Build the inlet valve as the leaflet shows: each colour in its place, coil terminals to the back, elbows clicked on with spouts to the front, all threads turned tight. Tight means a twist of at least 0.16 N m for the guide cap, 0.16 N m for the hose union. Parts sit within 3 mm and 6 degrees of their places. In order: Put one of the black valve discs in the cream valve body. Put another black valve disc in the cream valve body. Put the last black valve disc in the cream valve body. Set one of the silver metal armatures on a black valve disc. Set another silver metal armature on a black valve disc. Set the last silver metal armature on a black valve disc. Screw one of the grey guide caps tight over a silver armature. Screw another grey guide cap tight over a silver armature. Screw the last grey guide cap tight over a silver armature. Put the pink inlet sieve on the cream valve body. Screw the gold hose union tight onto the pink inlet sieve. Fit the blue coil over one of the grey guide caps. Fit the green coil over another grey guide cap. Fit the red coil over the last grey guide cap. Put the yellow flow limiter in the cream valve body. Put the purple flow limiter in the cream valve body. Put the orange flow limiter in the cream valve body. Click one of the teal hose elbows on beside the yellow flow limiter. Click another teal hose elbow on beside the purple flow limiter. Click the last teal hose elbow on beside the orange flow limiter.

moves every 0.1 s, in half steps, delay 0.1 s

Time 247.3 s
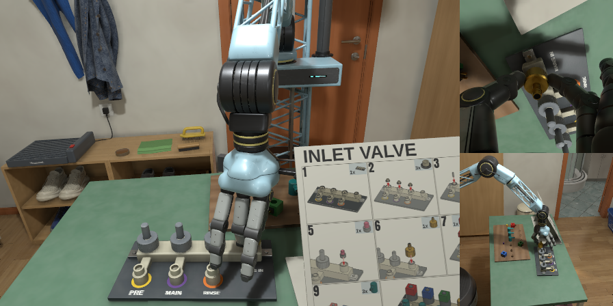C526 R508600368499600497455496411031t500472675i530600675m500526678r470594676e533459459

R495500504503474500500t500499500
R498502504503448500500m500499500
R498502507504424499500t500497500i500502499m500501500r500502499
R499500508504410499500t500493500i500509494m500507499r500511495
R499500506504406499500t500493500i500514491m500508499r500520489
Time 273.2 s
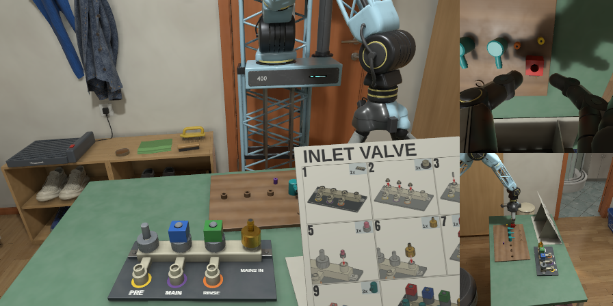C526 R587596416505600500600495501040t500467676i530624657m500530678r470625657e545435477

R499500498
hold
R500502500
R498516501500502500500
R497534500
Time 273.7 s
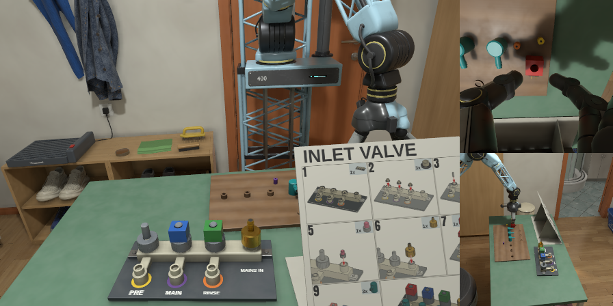C526 R587596416506600500600494500040t500467676i530624657m500530678r470625657e545435477

R499544498
R502542499
R501534502
R500522500
R498512501
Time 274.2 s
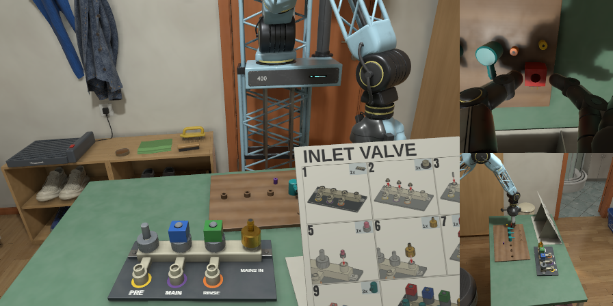C526 R587606416506600500600494500040t500467676i530624657m500530678r470625657e547441471

hold
hold
hold
Rt500503500m500497500
Rt500505500m500495500
hold
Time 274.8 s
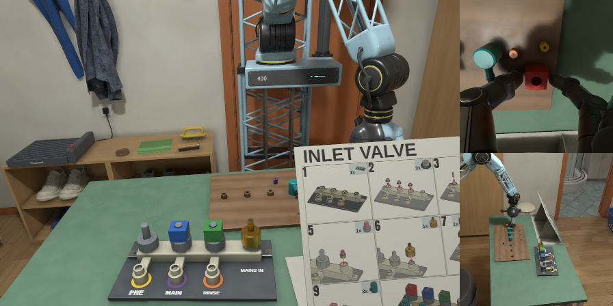C526 R587608416506600500600494499038t500468676i530624657m500529678r470625657e547442471

Rt500505500m500495500
Rt500505500m500495500
Rt500503499m500495498r500499501
Rt500508497i500497503m500487495r500495504
Rt500513495i500493506m500479492r500493506
R499488498t500514495i500491507m500479492r500493506
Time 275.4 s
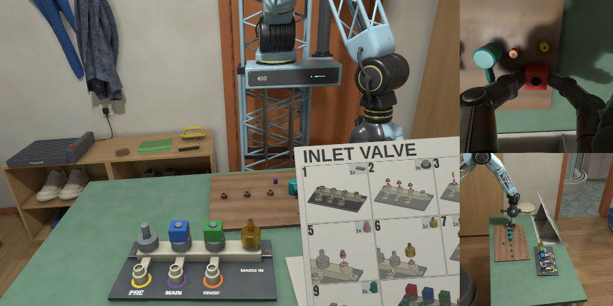C526 R587608416506600500600494499029t500472676i530623658m500525678r470622659e547442471

R496468498t500514495i500490508m500478492r500492506
R479450493500520500500i500493505r500492506
R455440487500554500500i500496502r500492506
R433440479502574499500i500498501r500492505
R416450474502578499500i500495503r500492505
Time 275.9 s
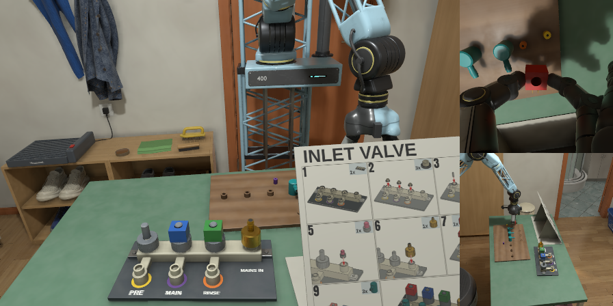C526 R580597414505600498596494474028t500473675i530609670m500524677r470611668e546436476

R406460469500576500500i500493504r500494504
R403468469501570502500r500493504
R404474468501564502500
R403480466500558500500i500496502r500498501
R400482466500556500500i500496502r500498501
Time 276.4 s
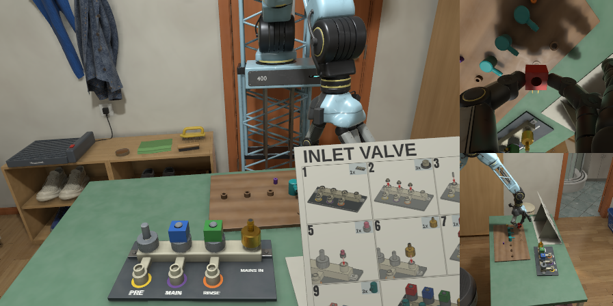C526 R555587406504600496559495420028t500473675i530602673m500524677r470600674e541430483

R399484467500554500500
R400486469500554500500i500497501
R401490468501552502500
R400490466501552502500i500497501r500498500
R400492466500552500500
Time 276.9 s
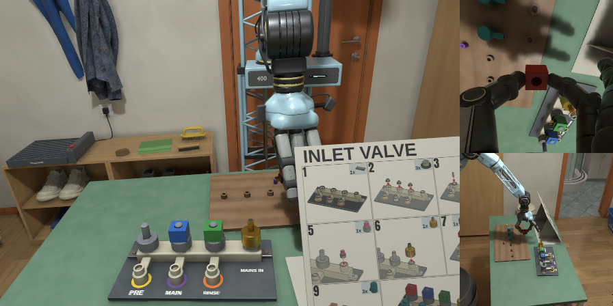C526 R528584397501600496512495401028t500473675i530597675m500524677r470599675e536432482

R399492467498550501500i500498501r500498501
R399494467498550501500r500497501
R400496466500552500500
R400498466500554500500
R400500466500556503500
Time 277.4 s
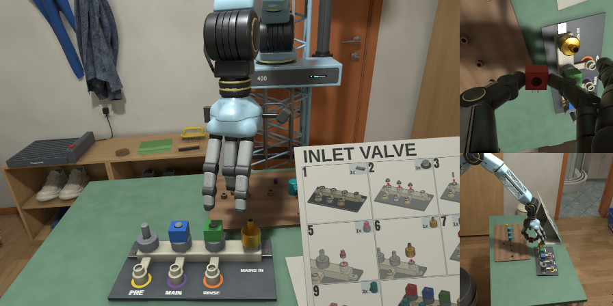C526 R500582387499600496463496407028t500473675i530595676m500524677r470594676e529438476

R401500468500558503500
R400500466500560500500
R397502466500564500500
R399506467498572501500
R403508466500580503500
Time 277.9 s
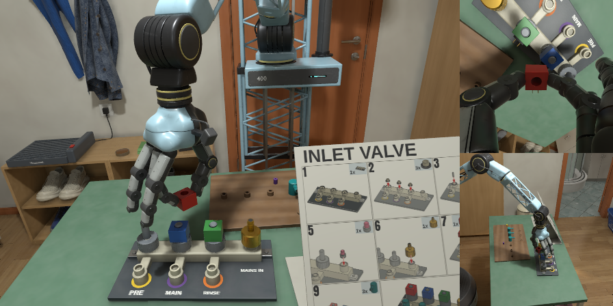C526 R473583378497600498418496443028t500473675i530594676m500524677r470594676e523450467

R414510471500584503500
R432514477498580501500
R459512486498560501500
R482504493498528501500
hold
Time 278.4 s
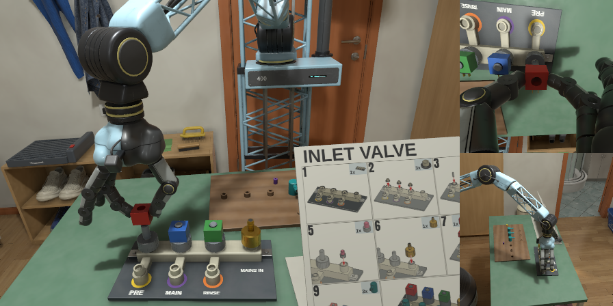C526 R455585372496600501400495506028t500473675i530594676m500524677r470594676e519467458

hold
hold
R501508502
R502516503
R501524502
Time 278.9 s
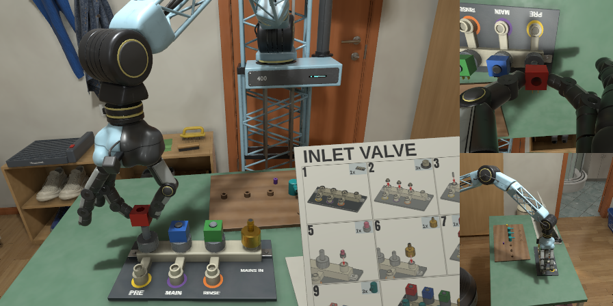C526 R455587372495600500400495506028t500473675i530594676m500524677r470594676e519467458

R500528500
R500532500
R500530500
R500524500
R500518500
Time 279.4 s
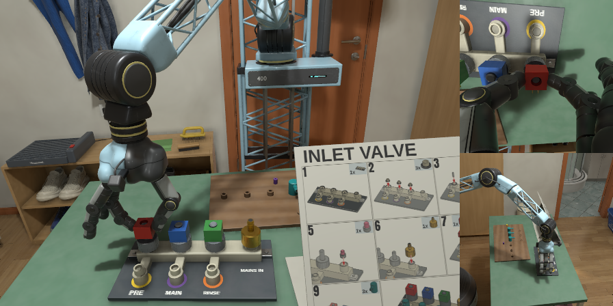C526 R455594372495600500400495506028t500473675i530594676m500524677r470594676e518471456

R500510500
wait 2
Rt500507498m500489497
Rt500499500m500499500
Rm500501500
hold
Rt500499500m500501500
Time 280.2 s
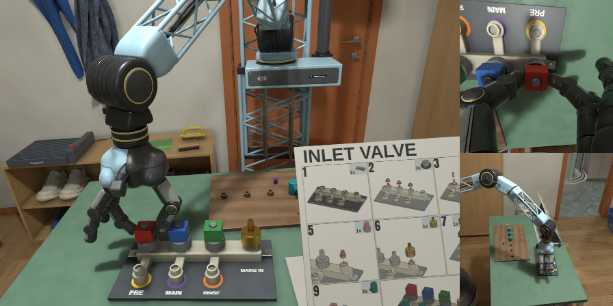C526 R455596372495600500400495506032t500471675i530594676m500526678r470594676e518472456

hold
Rt500496500m500503500
hold
Ri500502499r500502499
Rt500499500i500516492m500502500r500515492
R504486502i500517491r500520489
R508462504i500516490r500517490
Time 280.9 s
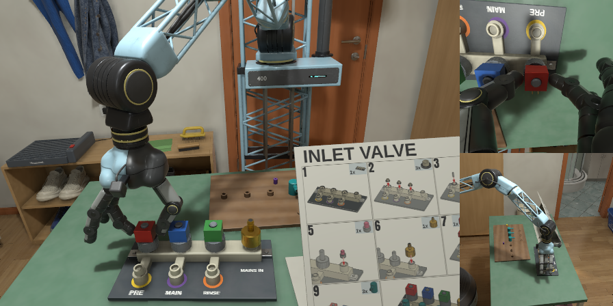C526 R455596372495600500400495506039t500468675i530599675m500529678r470598674e518472455

R527448512500492500500i500512491r500514490
R554454524500476500500t500499500i500512490r500512491e542440521
R580466532500468500500i500510492e552430528
R593476539501468502500i500507494r500505496
R597484541503472500500
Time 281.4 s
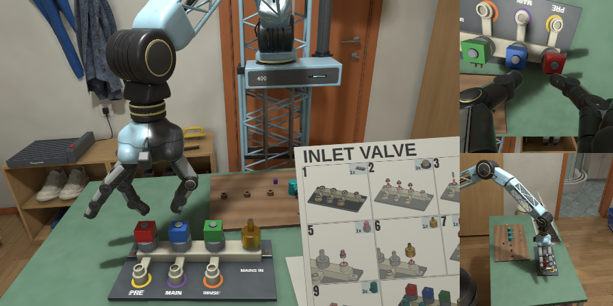C526 R466586377495600499400495491040t500467675i530621660m500530678r470623659e526459461

R600490541503474500500r500501499
R603496542502476499500
R601498543500478500500
R599500542500480500500
R601502543502480499500
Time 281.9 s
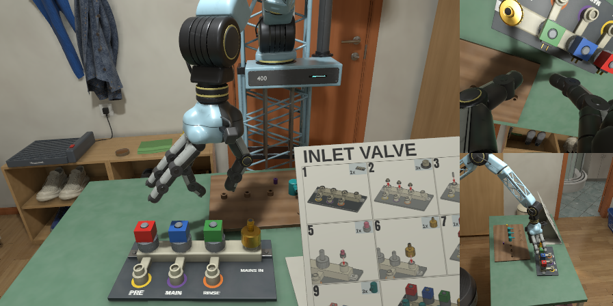C526 R493584388494600497406494468041t500467675i530624657m500530678r470624657e540443470

R601504543502480499500
R600504541503480500500
R600506541503480500500
R600508541502480499500
R599508542500482500500
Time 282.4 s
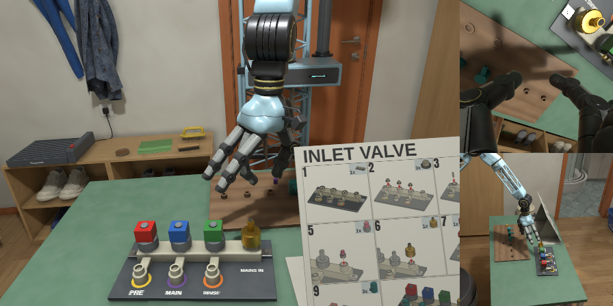C526 R520585399495600497414494450041t500467675i530624657m500530678r470624657e552433479

R599510542500482500500
R603510542500480500500
R600512541502480499500
R599512542502478499500
R599514542500478500500
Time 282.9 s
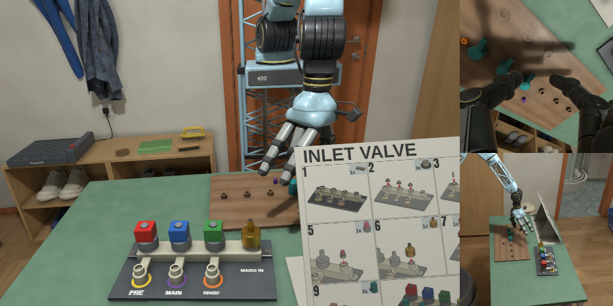C526 R548587411495600496424494435041t500467675i530624657m500530678r470624657e563428486

R601514543500478500500
R600516541500476500500
R597518541500472500500
R596518539502470499500
R587518537502468499500
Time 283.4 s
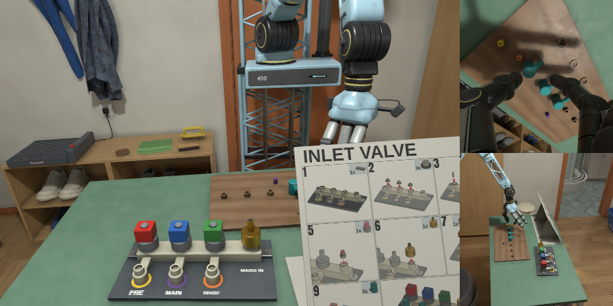C526 R574592422496600494441493420041t500467675i530624657m500530678r470624657e575427491

R565520528499470498500
R542516518499478498500
R516508508
hold
hold
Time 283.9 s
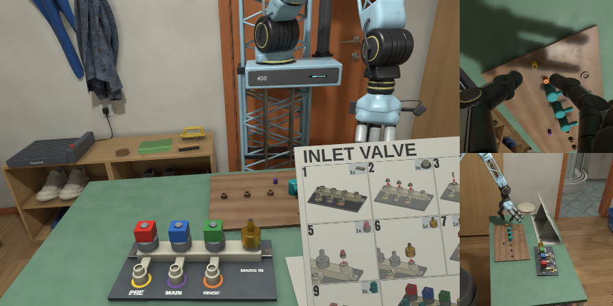C526 R590596428497600494460493409041t500467675i530624657m500530678r470624657e580427492

hold
R499520498t500503500m500497500
R496540498t500506500m500496500
R496552498t500509500m500496500
R498550501t500504500m500496500
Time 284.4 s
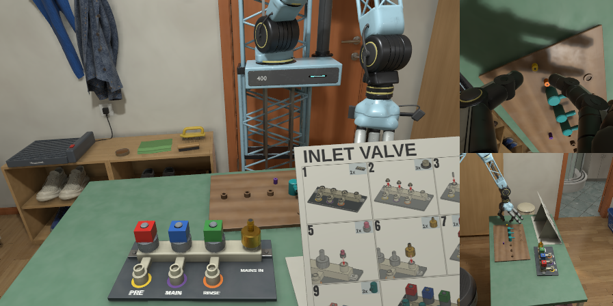C526 R589600428498600494460493409036t500469675i530624657m500528678r470624657e581430489

R501540502t500504500m500496500
R500528500t500503500m500496500
R500514500t500500501m500499500
Rt500504499i500498502m500494498r500498502
Rt500508498i500495505m500486496r500493506
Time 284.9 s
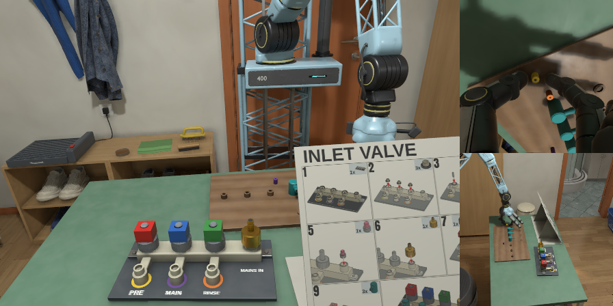C526 R589609428498600494460494409025t500476675i530624657m500523678r470624657e582436483

Rt500513495i500493506m500479492
Rt500510497i500492506m500486495r500492506
Rt500503500i500492506m500499501r500492506
R499496498i500492506m500500501r500492506
R493478498i500492505r500492505
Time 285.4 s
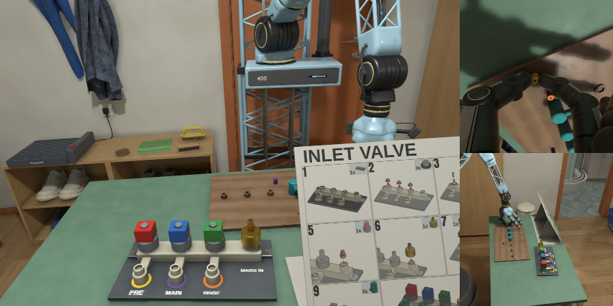C526 R589610428498600494460493409008t500481674i530615664m500513675r470615665e582436483

R484458492500502500500t500503500i500492505m500496499r500492505
R460444481500510500500i500492505r500492505
R435442465500520500500i500492505m500495499r500492505
R417448455500522500500t500504499i500492505r500493504
R410456453501520502500i500494503m500495498r500496502
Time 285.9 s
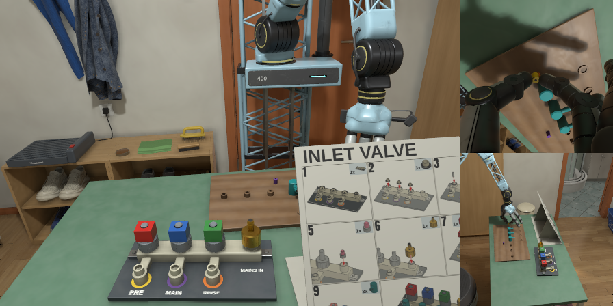C526 R581599424497600494453493412009t500482675i530603672m500514676r470603673e576430488

R408462450501518502500m500494498
R405466449500518500500r500498501
R404470451500516500500i500498501
R405472449500516500500i500497501
R404476448500514500500
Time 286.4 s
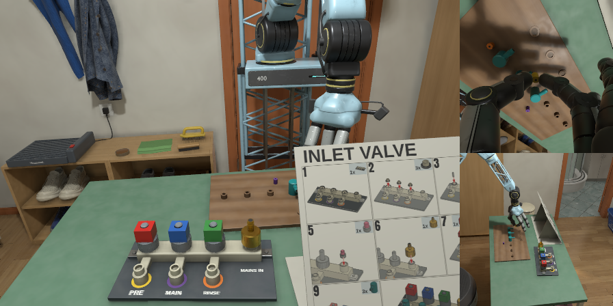C526 R556589411496600495438494421008t500482675i530597675m500513676r470598675e564428486

R404478448500514500500
R402480449500514500500
R402482449498514501500
R402484449498514501500
R401486448500512500500
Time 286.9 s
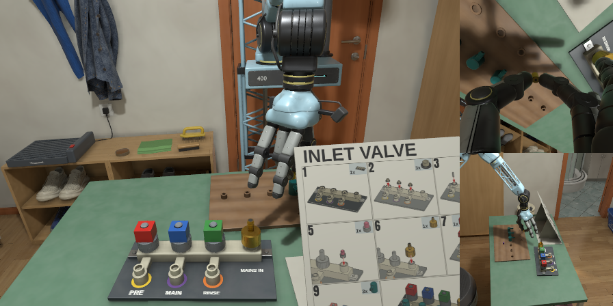C526 R530583397496600496428494431008t500482675i530594676m500513676r470598676e552432480

R401490448500512500500
R401492448498514501500
R402494449498514501500
R402496449498514501500
R401500448498514501500
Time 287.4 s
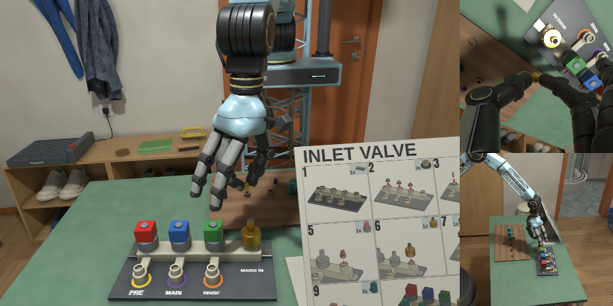C526 R503580383495600497420494440008t500482675i530594676m500513676r470598676e540441472

R401504448498516501500
R401508448500516500500
R402514449500516500500
R405520449498518501500
R406530451497520502500
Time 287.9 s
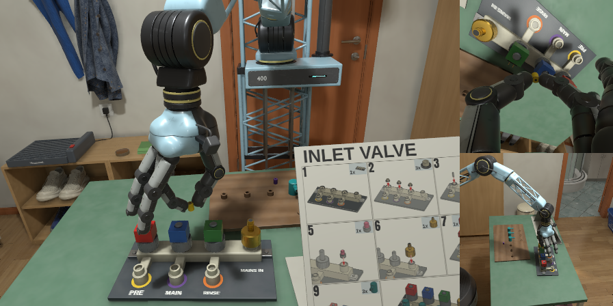C526 R477582368495600498412495452008t500482675i530594676m500513676r470598676e527458461

R412546455497522500500
R423560459497522500500
R448564472498518501500
R475560484498510501500
R492536493
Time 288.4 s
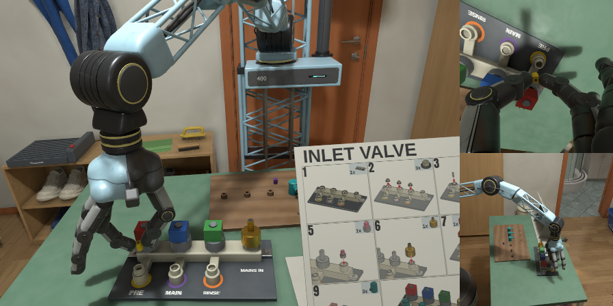C526 R456594357494600499405494470008t500482675i530594676m500513676r470598676e513483452

R497512500498502501500
hold
R502498499498500501500
R500502500
R500508500m500493497r500499500
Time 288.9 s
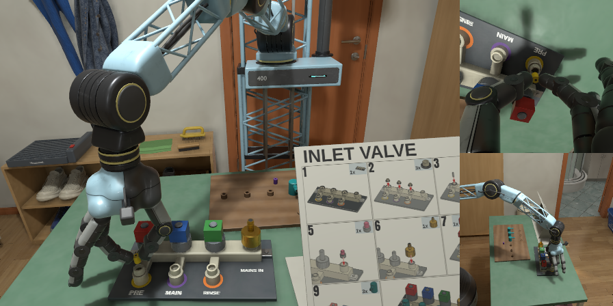C526 R454599356494600499404494472008t500482675i530594676m500513676r470598676e512487451

R500514497
R500518497
R500518500r500498501
R501514502
R500512500
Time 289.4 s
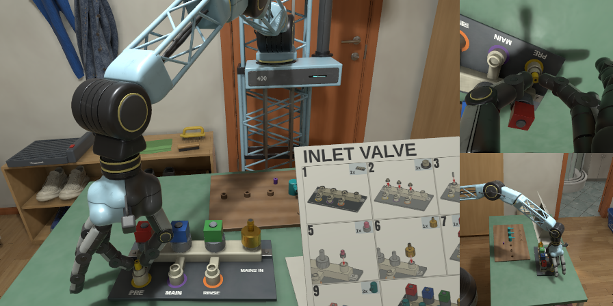C526 R454602356494600498404493472008t500482675i530594676m500513676r470596676e512489451

hold
R500504500
R500504500
hold
Rt500503499m500495498
Rt500501500m500498500
Rt500499500m500501500
hold
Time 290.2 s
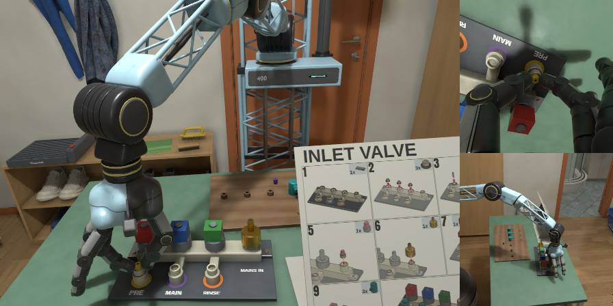C526 R454604356494600498404493472008t500482675i530594676m500513676r470595677e512490450

Rt500499500m500501500
Rt500499500
Rt500497500m500502500
hold
hold
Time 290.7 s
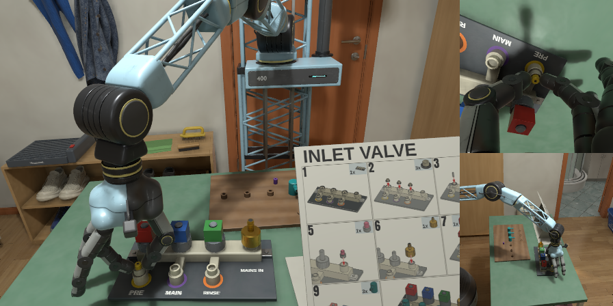C526 R454604356494600498404493472013t500480675i530594676m500515676r470595677e512490450

hold
R500494500i500502499r500502499
R501474502i500515492m500502501r500516491
R504450505t500499500i500520489m500503501r500522487
R518430519500502500500i500522486m500504501r500522486
R533424535500506500500t500499501i500516489m500503501r500515489
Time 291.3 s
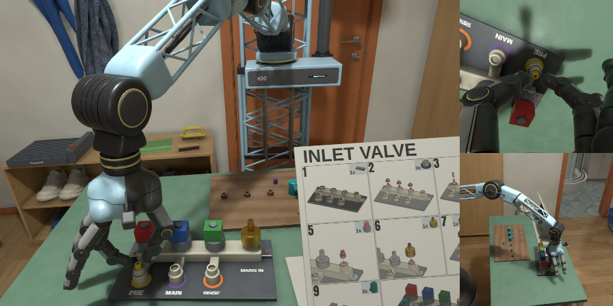C526 R455599356493600498404493472017t500478675i530606670m500518677r470607670e512486451

R549432553500508500500i500511492r500509493
R560450565502508499500i500506495r500505495
R566466573502506499500r500503497
R570478574503506500500i500502498r500501499
R572488576503506500500i500503497
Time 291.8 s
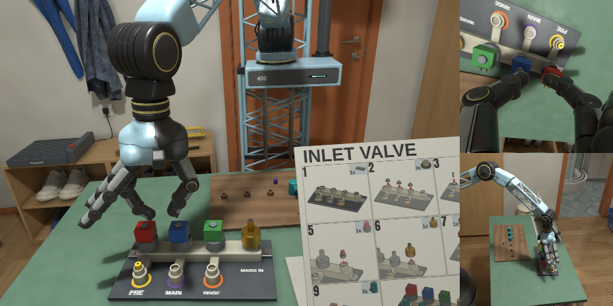C526 R468584371494600498403493478020t500477676i530622659m500520678r470621660e524460461

R572496576502506499500r500503497
R570500577502506499500r500504496
R571502579503506500500i500504496
R572508576504504499500
R572510576503504498500
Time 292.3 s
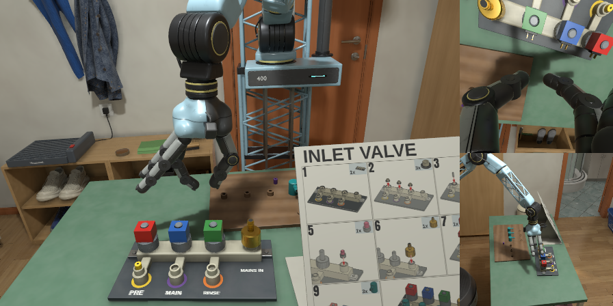C526 R487582392493600498402493483020t500477676i530622659m500520678r470621660e538441472

R569512576502506499500
R572514576502506499500
R572518576503506500500
R569520576503506500500
R568522574502506499500
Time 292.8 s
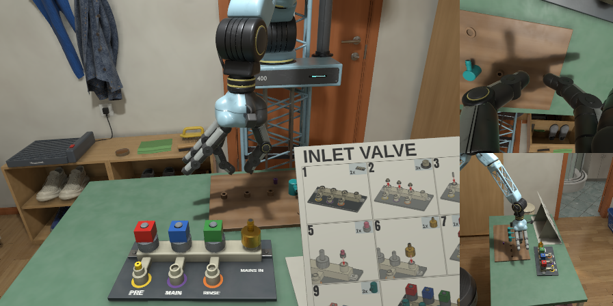C526 R506586412493600499401493488020t500477676i530622659m500520678r470621660e548431482

R568524574502506499500
R566526573502506499500
R565528571500506500500
R553528558500508500500
R539526541502508499500
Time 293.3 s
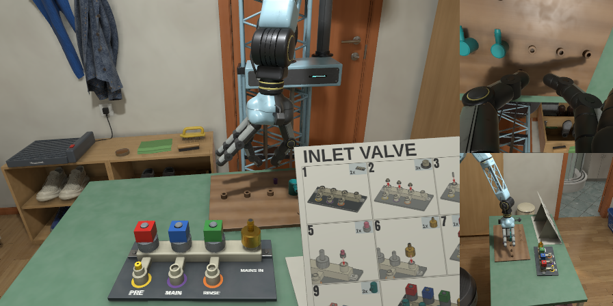C526 R524592432493600499400493494020t500477676i530622659m500520678r470621660e557425489

R520518520
R505506506
hold
hold
R501520502
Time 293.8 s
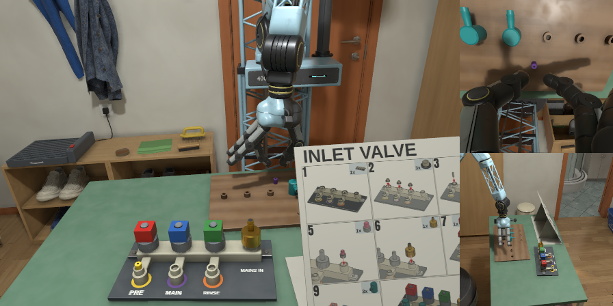C526 R529596438494600500400494498020t500477676i530622659m500520678r470621660e559426489

R501540502
R500550500
R500550500
R498540501
R500528500
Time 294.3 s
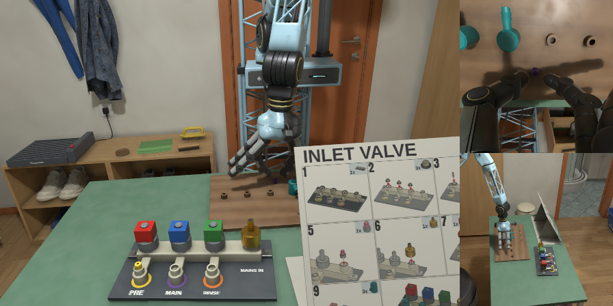C526 R529606438494600500400494497020t500477676i530622659m500520678r470621660e557432481

R500514500
hold
Rt500499500
hold
Rt500501500i500503498m500499500r500503497
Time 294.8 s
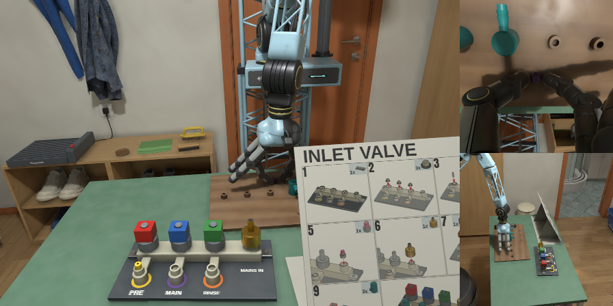C526 R529609438494600500400494497020t500477676i530622659m500520678r470621660e556434479

Rt500504500m500496500
hold
Rt500504500m500496500r500504496
Rt500504500m500495500
Rt500504500
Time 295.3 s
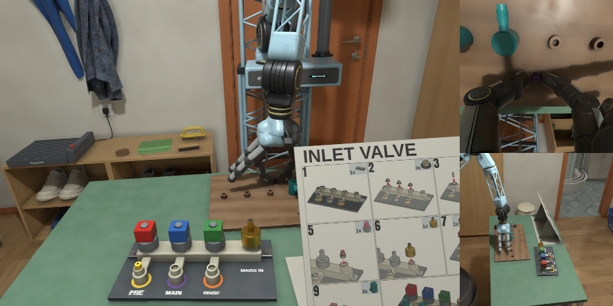C526 R529609438494600500400494498014t500480676i530624657m500517678r470620661e556434479

Rt500504500m500495500
Rt500501500m500498500
Rt500503499i500497503m500494498r500503497
Rt500505498i500493506m500491496r500498502
R500500500i500493506m500492496r500494505
R496484495t500506498i500492506m500491497r500493505
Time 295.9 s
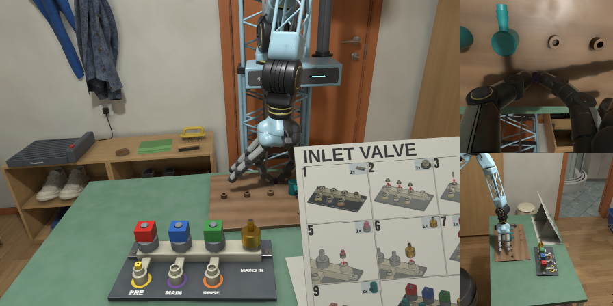C526 R529609438494600500400494498008t500482676i530622659m500513678r470619662e556434479

R490464487i500492506r500493505
R476448466i500492506m500492497r500495504
R460446442t500506498i500492505r500493504
R448452426i500492505
R444458422i500492505
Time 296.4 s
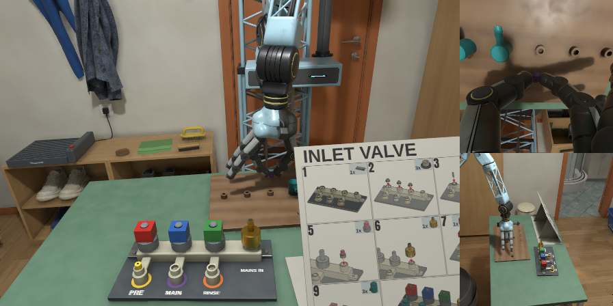C526 R524600431494600500400494497007t500482676i530610668m500513678r470609669e556430483

R442464419i500492505r500494503
R441468417i500493504r500494503
R439472415r500494503
R439474415r500495502
R439478415498500501500i500498501r500495502
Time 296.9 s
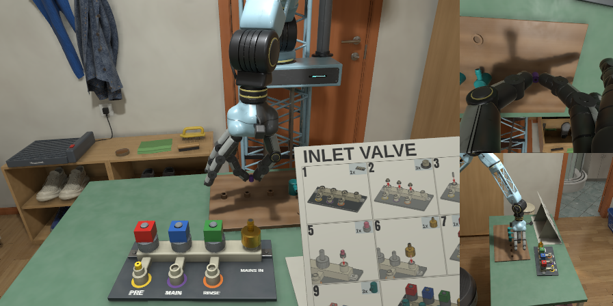C526 R509590409494600501400494498007t500482676i530599675m500513678r470600674e551435477

R439482415
R441486414
R440490413
R440494413
R438498414
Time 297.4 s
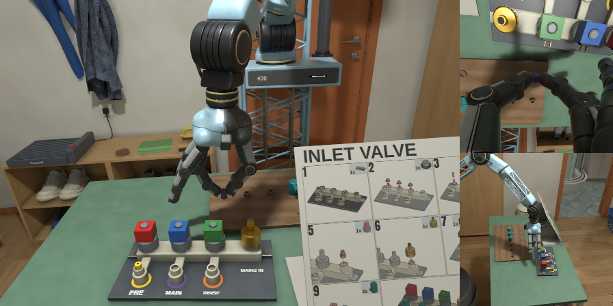C526 R492585386494600501400494498007t500482676i530598676m500513678r470595676e543447466

R438506414
R439516415
R445532419
R449546428
R465556451
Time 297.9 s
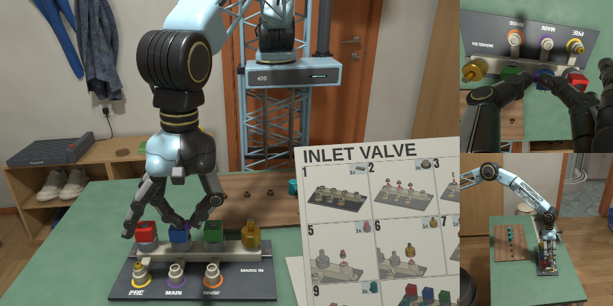C526 R477589362494600501400494498007t500483676i530598676m500513678r470595676e530469454

R482554473
R494532492
R499512498
hold
hold
